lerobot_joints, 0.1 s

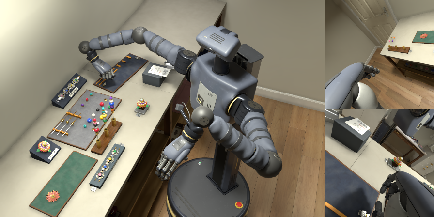R joints 106 81 -121 59 124 -110 -140, 340 -599 68, -2 4 -100, -47 88 4, 9, tips 17 30 106, 17 65 108, 6 43 74, -10 40 66, -21 40 59. L joints 110 57 -68 98 82 -99 39, 531 300 374, 0 0 -100, -100 0 0, 96, tips 15 12 123, 21 -106 124, 4 -106 125, -13 -107 122, -28 -104 102. Torso joints 656. Base. Camera 1019 937 1420, -41 -59 -69, -83 56 1
{"right_j1.pos": 106.5, "right_j2.pos": 81.5, "right_j3.pos": -120.8, "right_j4.pos": 59.0, "right_j5.pos": 124.2, "right_j6.pos": -110.0, "right_j7.pos": -139.9, "right_grip.pos": 9, "right_thumb_x.pos": 17.3, "right_thumb_y.pos": 29.9, "right_thumb_z.pos": 106.4, "right_index_x.pos": 17.5, "right_index_y.pos": 64.5, "right_index_z.pos": 108.0, "right_middle_x.pos": 6.3, "right_middle_y.pos": 43.5, "right_middle_z.pos": 73.9, "right_ring_x.pos": -9.7, "right_ring_y.pos": 40.1, "right_ring_z.pos": 66.1, "right_little_x.pos": -21.1, "right_little_y.pos": 39.6, "right_little_z.pos": 59.1, "left_j1.pos": 109.9, "left_j2.pos": 56.7, "left_j3.pos": -67.7, "left_j4.pos": 97.6, "left_j5.pos": 81.7, "left_j6.pos": -99.0, "left_j7.pos": 38.5, "left_grip.pos": 100, "left_thumb_x.pos": 15.1, "left_thumb_y.pos": 12.0, "left_thumb_z.pos": 123.1, "left_index_x.pos": 21.1, "left_index_y.pos": -105.7, "left_index_z.pos": 124.2, "left_middle_x.pos": 4.0, "left_middle_y.pos": -106.2, "left_middle_z.pos": 125.3, "left_ring_x.pos": -12.5, "left_ring_y.pos": -106.9, "left_ring_z.pos": 121.5, "left_little_x.pos": -28.1, "left_little_y.pos": -104.4, "left_little_z.pos": 102.2, "t1.pos": 656.4, "forward.pos": 0.0, "left.pos": 0.0, "turn_left.pos": 0.0}

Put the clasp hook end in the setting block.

{"right_j1.pos": 104.1, "right_j2.pos": 76.2, "right_j3.pos": -125.2, "right_j4.pos": 52.7, "right_j5.pos": 124.1, "right_j6.pos": -110.1, "right_j7.pos": -151.6, "right_grip.pos": 10, "right_thumb_x.pos": 17.4, "right_thumb_y.pos": 29.6, "right_thumb_z.pos": 106.8, "right_index_x.pos": 17.6, "right_index_y.pos": 63.6, "right_index_z.pos": 108.0, "right_middle_x.pos": 6.3, "right_middle_y.pos": 43.7, "right_middle_z.pos": 73.9, "right_ring_x.pos": -9.8, "right_ring_y.pos": 40.1, "right_ring_z.pos": 66.1, "right_little_x.pos": -21.3, "right_little_y.pos": 39.6, "right_little_z.pos": 59.3, "left_j1.pos": 109.8, "left_j2.pos": 56.7, "left_j3.pos": -67.7, "left_j4.pos": 97.8, "left_j5.pos": 81.7, "left_j6.pos": -98.9, "left_j7.pos": 38.6, "left_grip.pos": 100, "left_thumb_x.pos": 15.1, "left_thumb_y.pos": 12.0, "left_thumb_z.pos": 123.1, "left_index_x.pos": 21.1, "left_index_y.pos": -105.7, "left_index_z.pos": 124.2, "left_middle_x.pos": 4.0, "left_middle_y.pos": -106.2, "left_middle_z.pos": 125.3, "left_ring_x.pos": -12.5, "left_ring_y.pos": -106.9, "left_ring_z.pos": 121.5, "left_little_x.pos": -28.1, "left_little_y.pos": -104.4, "left_little_z.pos": 102.2, "t1.pos": 657.5, "forward.pos": 0.0, "left.pos": 0.0, "turn_left.pos": 0.0}
